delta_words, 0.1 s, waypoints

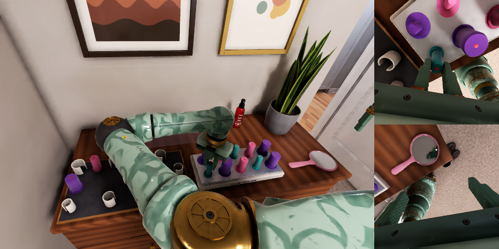R 684 388 483, 0 100 0, 99 0 -10, 110. L 116 539 423, 0 100 0, 84 0 -55, 21. Base. Camera 638, 4 64 77, 100 -6 0

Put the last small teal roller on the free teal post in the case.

R right 0 L down 4 tipaway 0 close 21 B500500500
